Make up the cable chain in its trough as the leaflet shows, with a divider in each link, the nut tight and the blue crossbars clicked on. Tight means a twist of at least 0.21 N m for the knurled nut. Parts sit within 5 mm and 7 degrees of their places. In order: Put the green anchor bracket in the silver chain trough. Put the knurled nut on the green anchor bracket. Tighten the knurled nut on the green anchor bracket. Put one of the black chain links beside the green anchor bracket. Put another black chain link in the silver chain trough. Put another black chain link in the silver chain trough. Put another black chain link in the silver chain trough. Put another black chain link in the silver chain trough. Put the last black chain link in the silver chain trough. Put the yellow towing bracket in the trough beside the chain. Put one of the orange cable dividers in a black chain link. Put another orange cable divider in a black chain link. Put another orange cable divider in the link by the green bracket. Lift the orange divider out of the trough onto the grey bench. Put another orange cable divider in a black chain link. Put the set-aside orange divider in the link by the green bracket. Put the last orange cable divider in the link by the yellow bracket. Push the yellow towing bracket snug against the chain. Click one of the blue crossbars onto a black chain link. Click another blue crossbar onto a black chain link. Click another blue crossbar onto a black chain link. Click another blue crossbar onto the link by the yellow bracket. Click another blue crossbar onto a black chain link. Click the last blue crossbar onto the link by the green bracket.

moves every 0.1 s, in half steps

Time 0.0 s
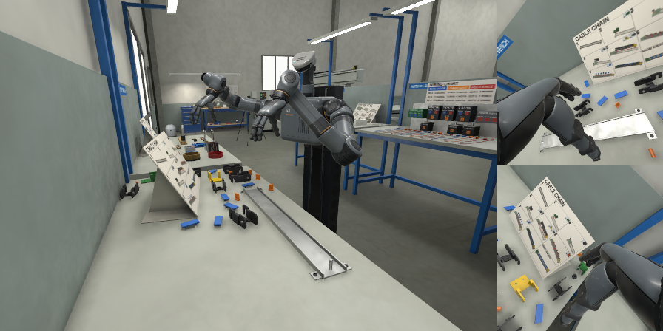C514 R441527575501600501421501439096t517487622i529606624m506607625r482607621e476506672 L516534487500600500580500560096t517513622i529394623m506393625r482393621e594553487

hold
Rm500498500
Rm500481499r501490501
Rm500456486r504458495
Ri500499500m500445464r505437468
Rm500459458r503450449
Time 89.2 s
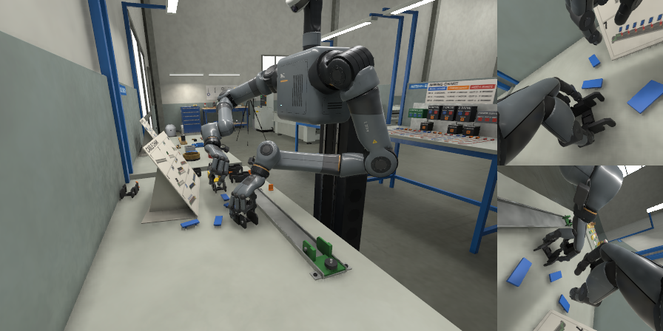C514 R467572462475587458561480423014t517525624i525567625m506544575r487540566e473501580 L493592440500600500576500565035t517490624i527421625m506456574r487460566e600548436

L500480500500502500500t502473496i498526494
L499460498500508500500m500500497r500500497
L493446490499532498500t503473496i498527494m500500497r500500497e499496455
L487442480499560498500m500500497r500500497e496490416
L486454476499576498500t505473496m500500497r500500497e496480399
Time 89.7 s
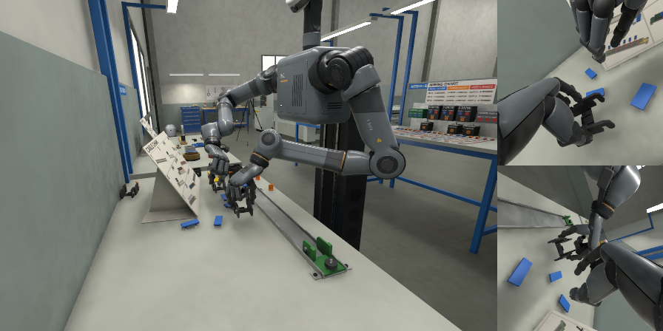C514 R467572462475587458561480423014t517525624i525567625m506544575r487540566e473501580 L491580438500600499593500538033t514489624i526422625m506456569r487460561e599547427

L489470473498580497500t506472495m500500497r500500497e494466388
L493480476498580497500
L499486477499582496500m500500497r500499498
L503492476498582497500
L508496473499582498500
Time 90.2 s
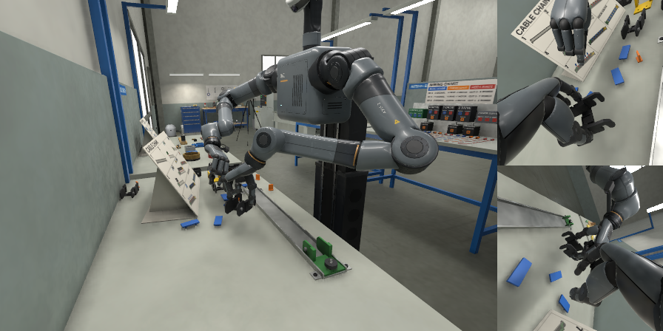C514 R467572462475587458561480423014t517525624i525567625m506544575r487540566e473501580 L491577432501600494592497461033t515488624i526421625m506456565r487459558e596533396

L513496472499582498500t505473495i498527493m500499498r500499499
L517498472499580498500e468412420
L521500471499578498500e467424440
L527500472499578498500e467436455
L535500469502578499500e471450469
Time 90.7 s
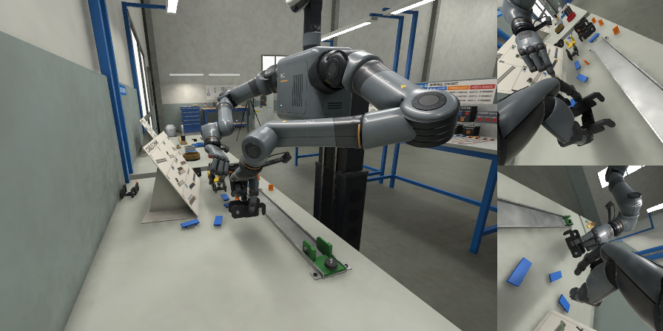C514 R467572462475587458561480423014t517525624i525567625m506544575r487540566e473501580 L498577424497600492539494408034t516488623i526421625m506455563r487458557e588511376

L540500466503580498500e477466480
L546502464503580498500
L555502463505582497500
L562502460507582496500
L567500457507582493500
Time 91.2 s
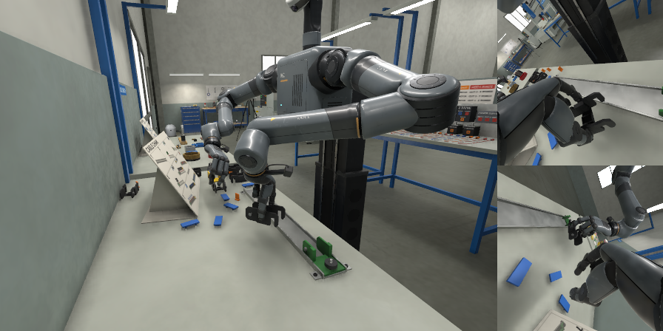C514 R467572462475587458561480423014t517525624i525567625m506544575r487540566e473501580 L512577415495600501463499407034t516488623i526421625m506455563r487458557e584504372

L576498456508580487500
L584498453510578483500
L587504451510574479500
L582508454508564476500
L554510469505540482500
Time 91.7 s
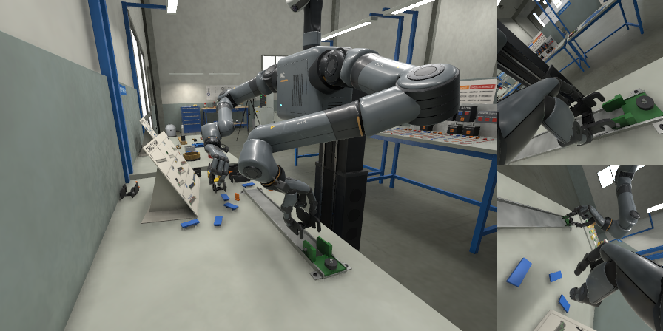C514 R467572462475587458561480423014t517525624i525567625m506544575r487540566e473501580 L535578403514599508415516450034t516488623i526421625m506455563r487458557e582500370

L523510487502516492500
L508506497499504496500
L502502499
L500500500499500498500
L500500500t506473495r500499500
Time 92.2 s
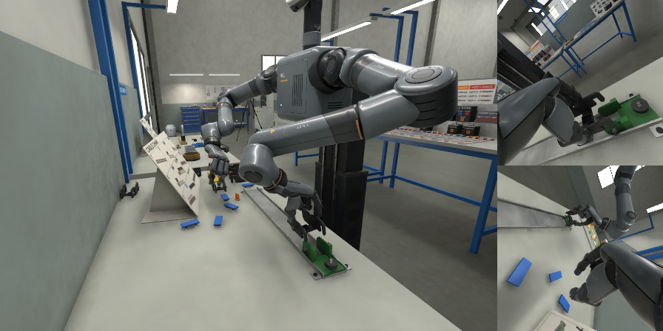C514 R467572462475587458561480423014t517525624i525567625m506544575r487540566e473501580 L536579402517598508414519453034t516489623i526421625m506455563r486458557e582501370

hold
L501502497500496500500
L499504496499494498500
L501508497
L500510500500498500500
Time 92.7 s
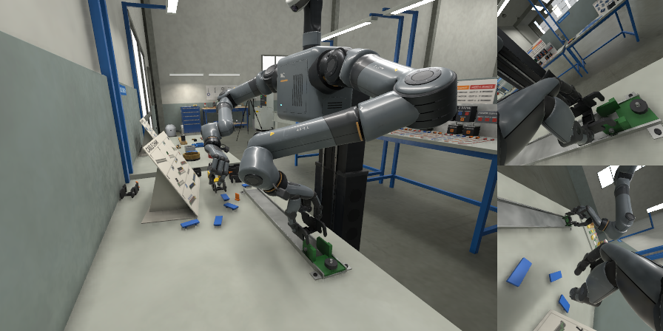C514 R467572462475587458561480423014t517525624i525567625m506544575r487540566e473501580 L536580401518598508415519451034t517489623i526421625m506455563r486457557e582501371

L500510500
L503510501
L507506503
L508502504
L509502503499500506500
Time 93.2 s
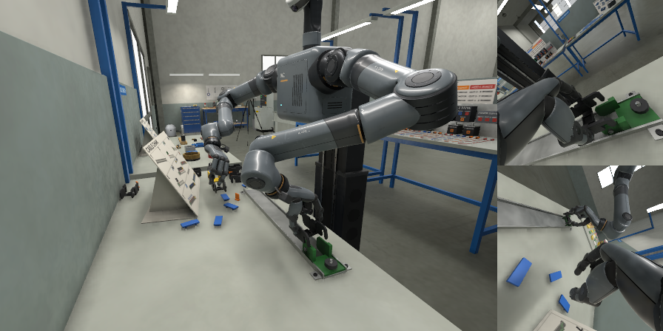C514 R467572462475587458561480423014t517525624i525567625m506544575r487540566e473501580 L537582402517598508415518450034t517489623i526422625m506455563r486457557e582502371

L511502502495500513500
L512504504493502519500
L512506504495502521500
L509508503494500516500
L504510502
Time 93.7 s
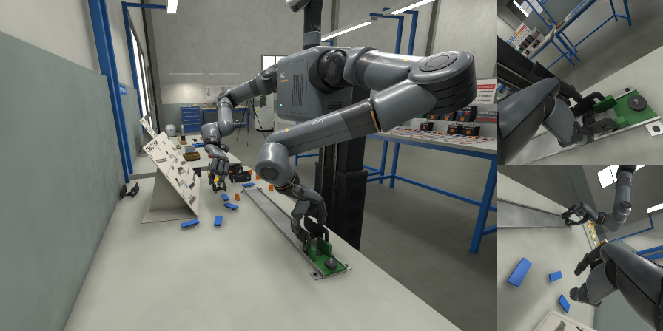C514 R468572462475587458561480423014t517525624i525567625m506544575r487540566e473501580 L539584402501600502413502451034t517489623i526422625m506455563r486457557e588495370

L500510500
L499510498
L499510498
L500512500
L500512500
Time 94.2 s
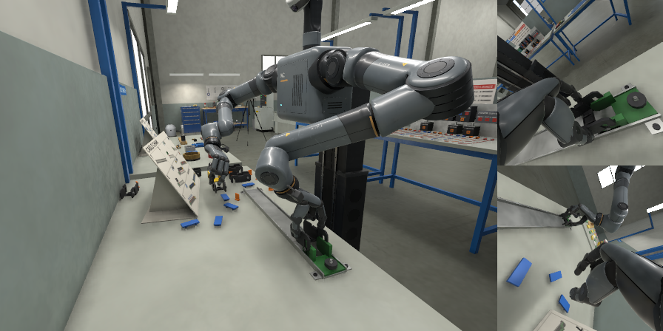C514 R467572462475587458561480423014t517525624i525567625m506544575r487540566e473501580 L538587402501600502413502450034t517489623i526422625m506455563r486457557e588497371

L501512497
L502514496
L504518495
L501498497
L503494493
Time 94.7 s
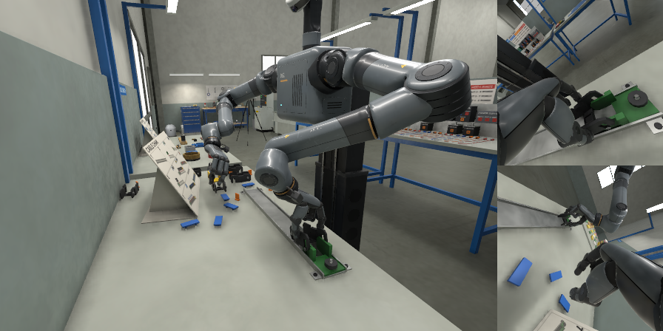C514 R467572462475587458561480423014t517525624i525567625m506544575r487540566e473501580 L538587403501600502413502450034t516489623i526422625m506455563r486457557e588499371

hold
hold
hold
hold
L502488496
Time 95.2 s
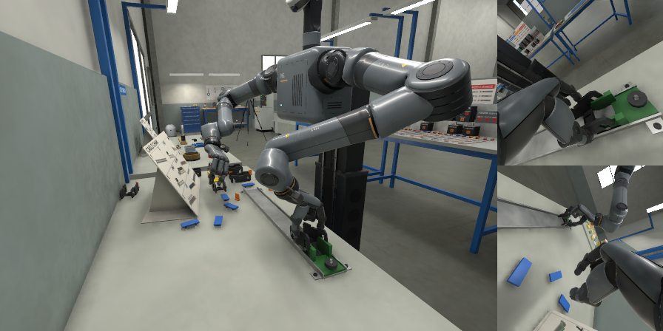C514 R467572462475587458561480423014t517525624i525567625m506544575r487540566e473501580 L538587403501600502413502450034t516489623i526422625m506455563r486457557e588498371

L502474496
L501468497
L502468499500500500500
L501480502
hold
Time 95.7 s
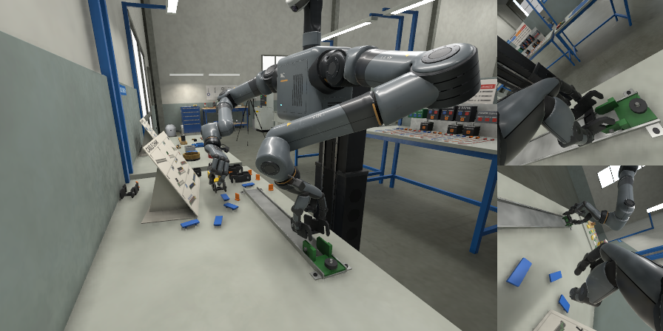C514 R467572462475587458561480423014t517525624i525567625m506544575r487540566e473501580 L539580402501600502413502450034t517489623i526422625m506455563r486457557e589492370

hold
hold
L499498498506500498500
L495496496515500497500
L494496495521500495500
L493496493523500494500
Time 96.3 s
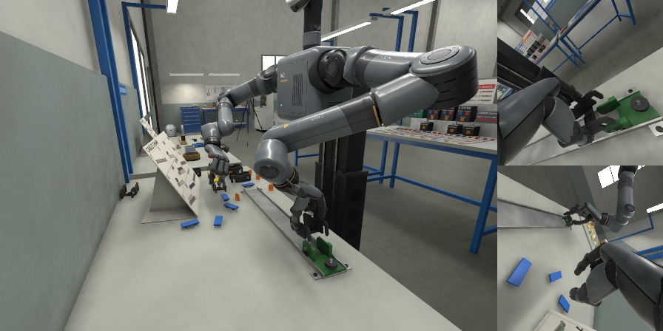C514 R467572462475587458561480423014t517525624i525567625m506544575r487540566e473501580 L538580402504599512413509451034t517489623i526422625m506455563r486457557e588493370

L491496494523502494500
L492496496523502494500
L495500496518500495500
L499506498
L502510499
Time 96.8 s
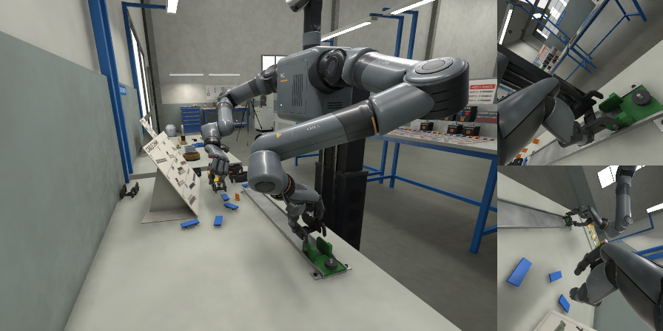C514 R467572462475587458561480423014t517525624i525567625m506544575r487540566e473501580 L536580401508595529414521454034t517489623i526422625m506455563r486457557e586497370

L501510502
L501508502
L506504501
L511502502
L511502502497500509500t503472496
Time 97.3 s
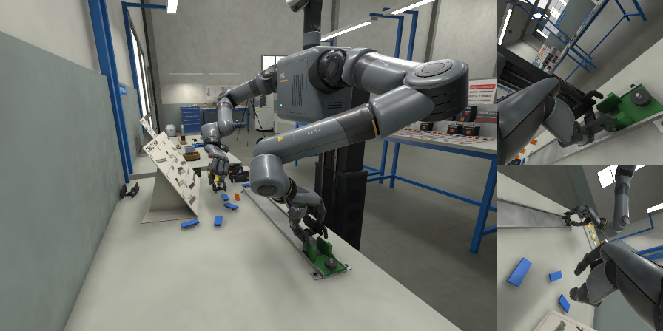C514 R467572462475587458561480423014t517525624i525567625m506544575r487540566e473501580 L538582401508596528414521454034t517490623i526422625m506455563r486457557e586498371

L511504505493500519500
L511506505492500520500
L509506503493500519500
L506508501496502512500
L500510500
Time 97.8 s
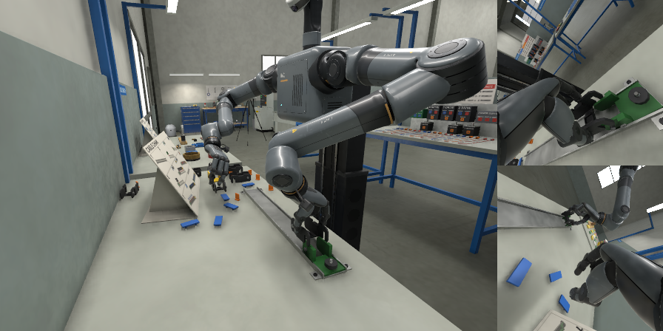C514 R468572462475587458561480423014t517525624i525567625m506544575r487540566e473501580 L539583402492597523412504454034t515490624i526422625m506455563r486457557e592490370

L496512498t506471495
L496512498
L497510499
L500510500
L500510500
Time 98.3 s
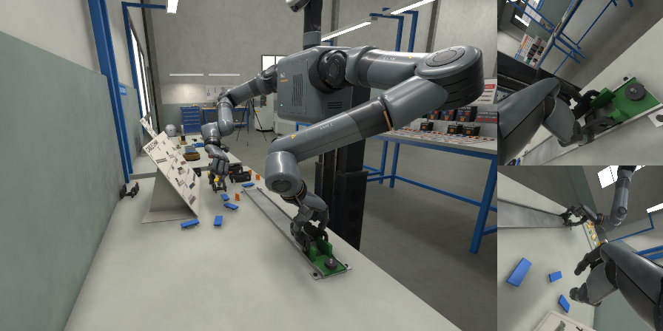C514 R468572462475587458561480423014t517525624i525567625m506544575r487540566e473501580 L539586402493597523412504454034t517490624i526422625m506455563r486457557e591493371

L502512499
L502514496
L504516495
L504516495
L501500497500500500500
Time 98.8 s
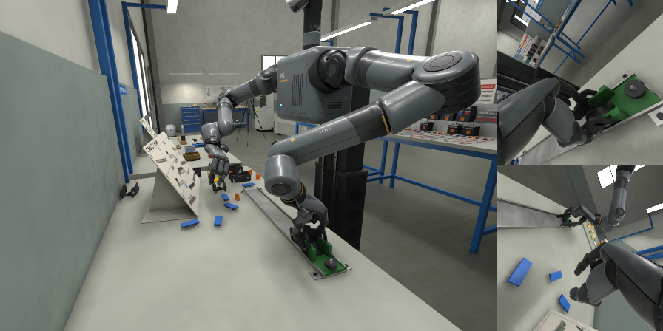C514 R467572462475587458561480423014t517525624i525567625m506544575r487540566e473501580 L538588403492597523411504454033t516489623i526422625m506455563r486457557e591495371

L502498496t503473496
hold
L502502496
hold
hold
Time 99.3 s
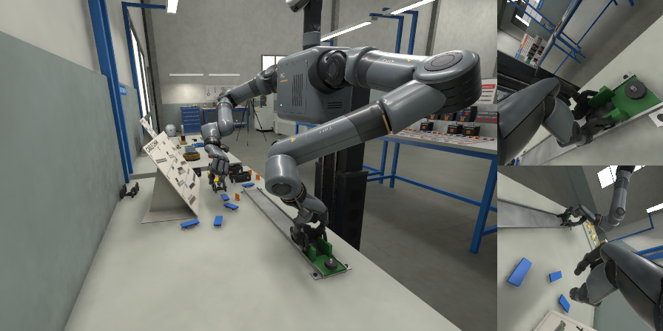C514 R467572462475587458561480423014t517525624i525567625m506544575r487540566e473501580 L539588403493597523412505453034t514489623i526422625m506455563r486457557e591495371

L501492494
L501482494
L501476497
L500474500
L500474500
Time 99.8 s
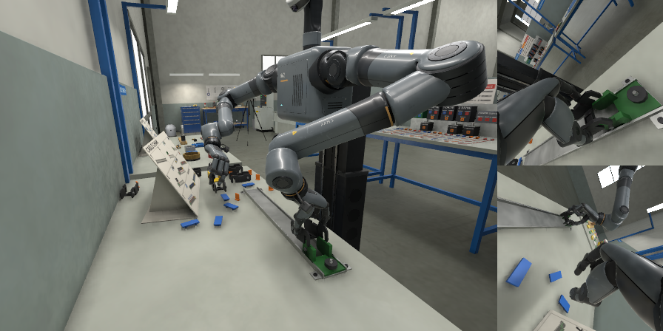C514 R468572462475587458561480423014t517525624i525567625m506544575r487540566e473501580 L539584402492597523412504453034t514489623i526422625m506455563r486457557e592490371

L498476501
L500486500500500500500t506472496
hold
hold
hold
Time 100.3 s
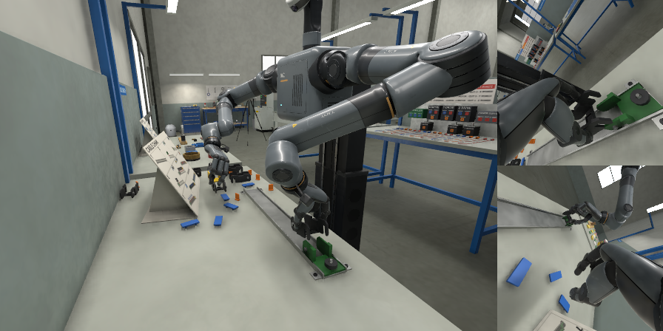C514 R467572462475587458561480423014t517525624i525567625m506544575r487540566e473501580 L539580402492597523412504453034t515489624i526422625m506455563r486457557e592487370

L497498499506498498500
L495498496517498496500
L494498495523498494500
L494498495524496493500
L494498495523496491500
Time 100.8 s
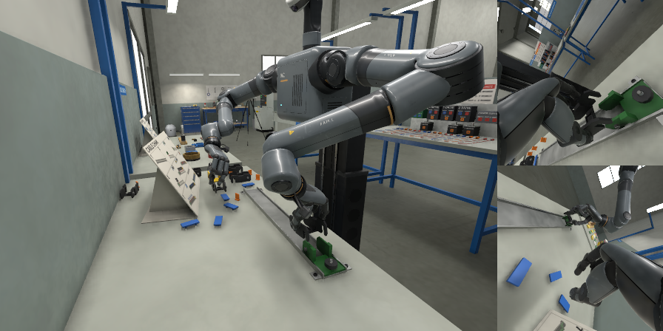C514 R467572462475587458561480423014t517525624i525567625m506544575r487540566e473501580 L538580401496593537413515453034t515489624i526422625m506455563r486457557e590492370

L494498495523498491500
L495500496518498495500
L497506499
L500510500
L502512499
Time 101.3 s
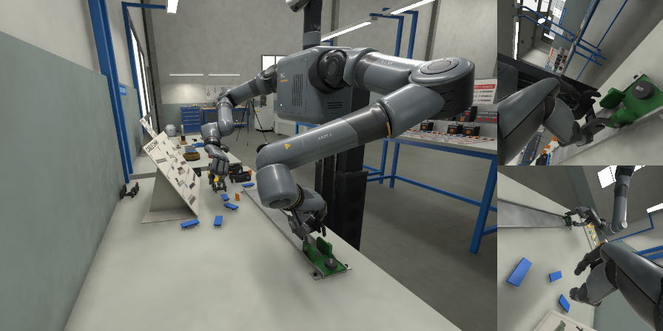C514 R467572462475587458561480423014t517525624i525567625m506544575r487540566e473501580 L537580401499587549415524454034t515489624i526422625m506455563r486457557e588498371

L504508502
L507504503t506472495
L509502503
L509502503497500509500
L512504504494500516500
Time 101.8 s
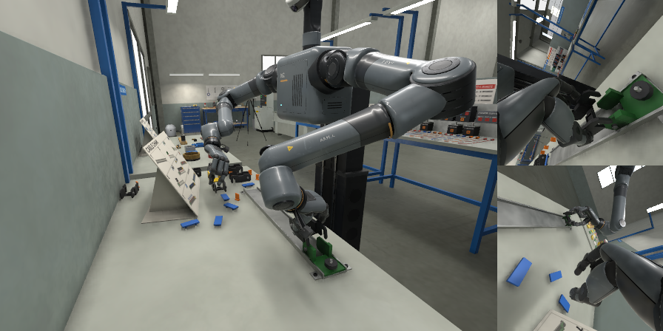C514 R467572462475587458561480423014t517525624i525567625m506544575r487540566e473501580 L538582401496588548414521454034t515490623i526423625m506455563r486457557e590496371

L512506504492500520500
L512508504493500519500
L507508503496500512500
L501510502
L499510498
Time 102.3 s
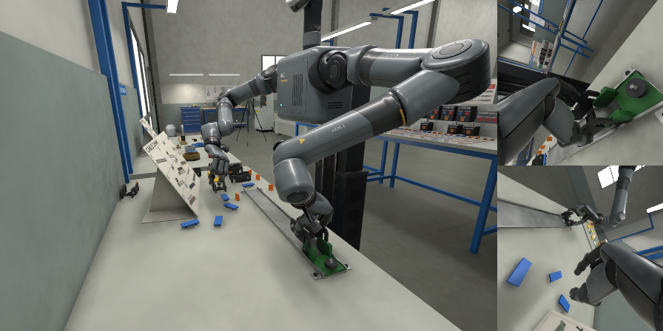C514 R467572462475587458561480423014t517525624i525567625m506544575r487540566e473501580 L539584402484589543412507453034t515490623i526423625m506455563r486457557e594491371

L499510498
L498512501
L500512500
L500510500
L500510500
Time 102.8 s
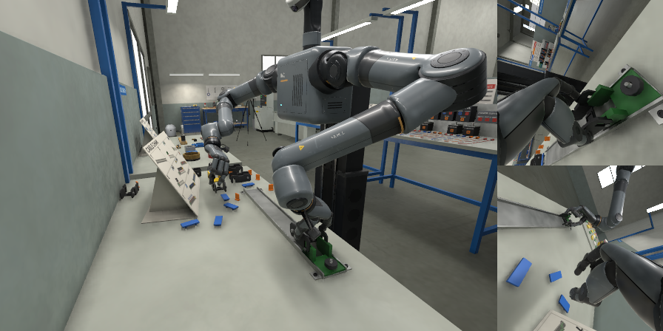C514 R467572462475587458561480423014t517525624i525567625m506544575r487540566e473501580 L539587402484589544412507453034t516490623i526423625m506455563r486457557e594494372

L502512499
L502512499
L502510499
L502512499
L502516499
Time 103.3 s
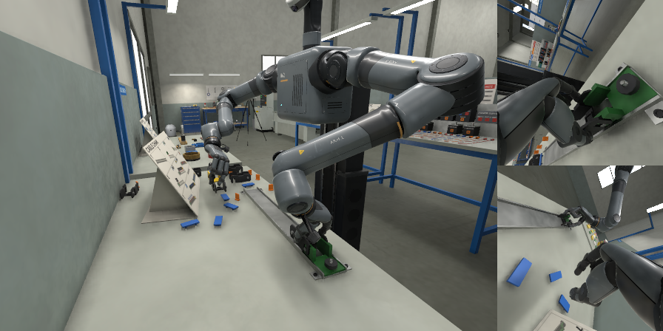C514 R468572462475587458561480423014t517525624i525567625m506544575r487540566e473501580 L539590402484589543412507453034t514489623i526423625m506455563r486457557e594496372

L500498500
Lt505472496
hold
hold
hold
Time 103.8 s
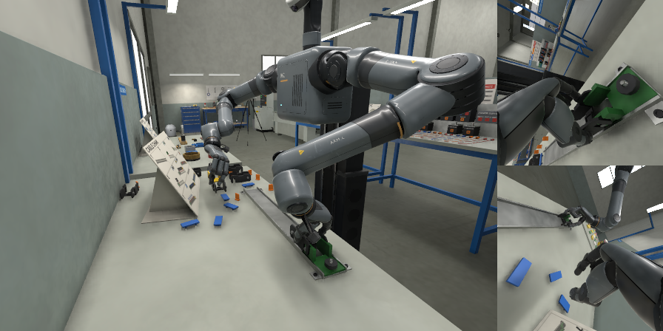C514 R467572462475587458561480423014t517525624i525567625m506544575r487540566e473501580 L539590402484589543412507453034t514490623i526423625m506455563r486457557e594496372

hold
hold
L502500499
L504502499
L507502500500502500500
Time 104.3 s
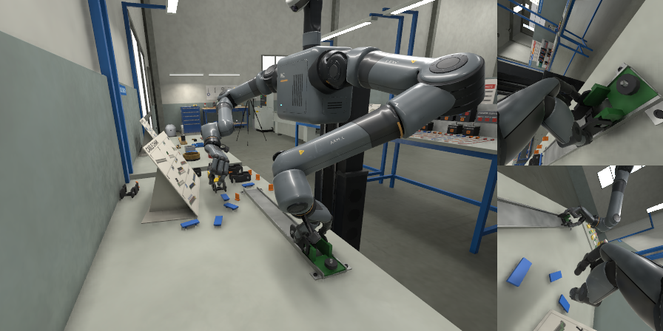C514 R467572462475587458561480423014t517525624i525567625m506544575r487540566e473501580 L539590402484589543412507453034t514490623i526423625m506455563r486457557e594496372

L508502502
L510504500
L511504502
L508506502
L507510500i498523494
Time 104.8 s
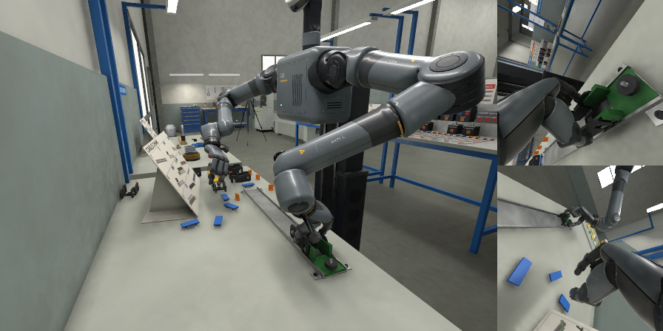C514 R467572462475587458561480423014t517525624i525567625m506544575r487540566e473501580 L539590402484589543412507453035t513491623i526424625m506455563r486457557e594495372

L504510499
L502498499500500500500
hold
hold
hold
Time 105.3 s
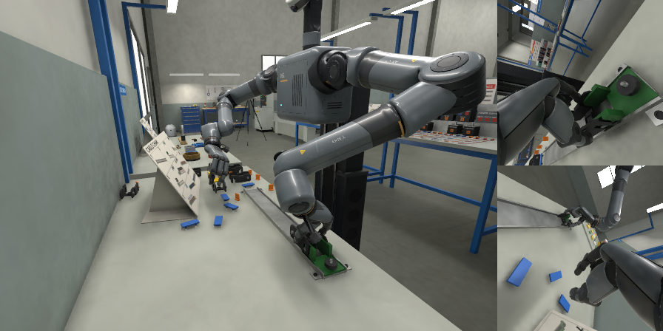C514 R467572462475587458561480423014t517525624i525567625m506544575r487540566e473501580 L539590402483588544412507453035t513491623i526424625m506455563r486457557e594495372

hold
hold
L502502499
L499502498501502497500
L495502496
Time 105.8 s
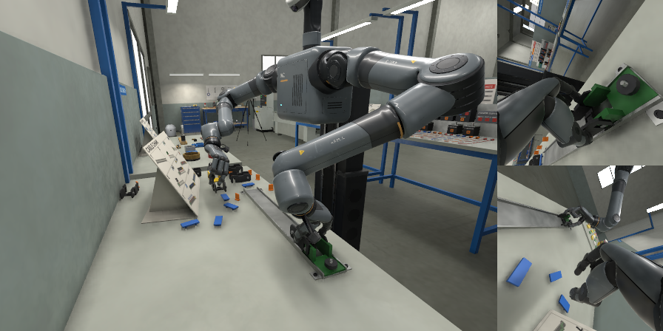C514 R468572462475587458561480423014t517525624i525567625m506544575r487540566e473501580 L539590402484589544412508453034t514490623i526423625m506455563r486457557e594496372

R500500500 L492502496
L492504496
L492504496
L492506496
L493508497t505475496i498527494
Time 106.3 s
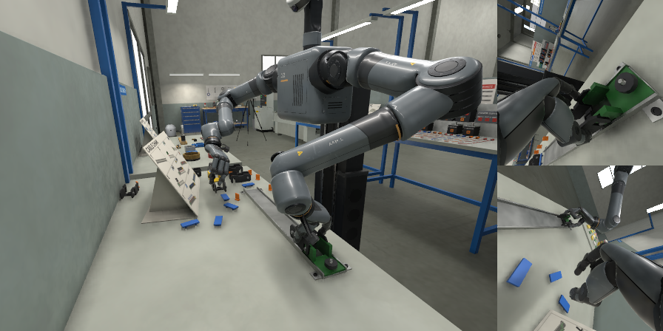C514 R468572462475587458561480423014t517525624i525567625m506544575r487540566e473501580 L538590401485589544412508453032t514487623i527420625m506455563r486457557e593497372

L499500498500500500500
hold
Li498529493
hold
hold
